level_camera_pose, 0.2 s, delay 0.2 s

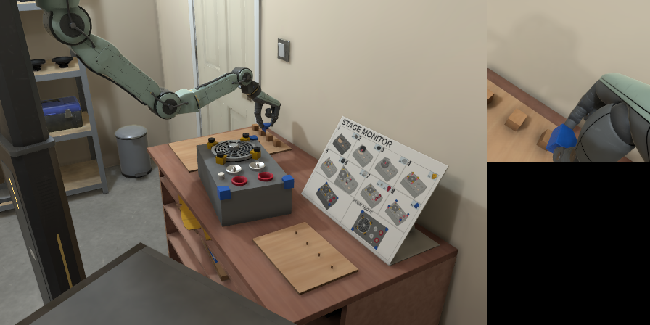R 91 654 1691, 1 100 0, 91 -1 41, 15, tips 19 32 148, 21 79 150, 8 54 76, -14 51 68. Base. Camera 747, -1 45 90, 100 2 0
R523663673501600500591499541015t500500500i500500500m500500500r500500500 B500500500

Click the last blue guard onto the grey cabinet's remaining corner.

R510656658500600500592500539000t502514497i501487496
